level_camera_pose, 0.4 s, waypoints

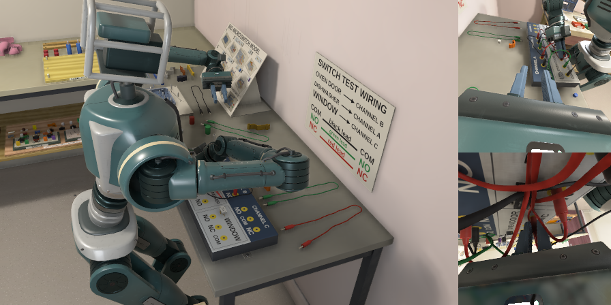R -102 867 1171, -55 70 45, -63 0 -78, 10. L -11 753 1437, 17 35 -92, -98 0 -18, 27. Base. Camera 1750, 2 57 82, 100 -3 0
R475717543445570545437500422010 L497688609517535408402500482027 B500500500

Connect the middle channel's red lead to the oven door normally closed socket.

R474718542445571544437499422000
